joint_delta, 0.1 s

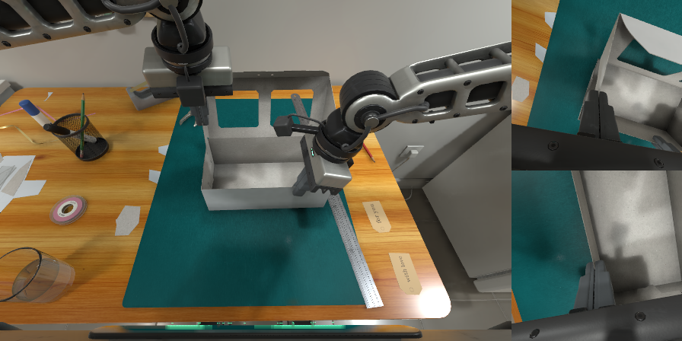R joints 101 41 -117 124 -88 55 -12, 336 -87 838, -4 26 -96, 100 2 -3, 0. L joints 94 31 -85 112 -95 98 87, 417 96 952, 18 7 -98, 13 -99 -5, 0. Torso joints 352. Base. Head 0 54. Camera 113 0 1215, 58 0 -81, 0 -100 0

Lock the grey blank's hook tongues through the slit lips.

R499499500497500500501500 L498501501498504498497500 B500500500
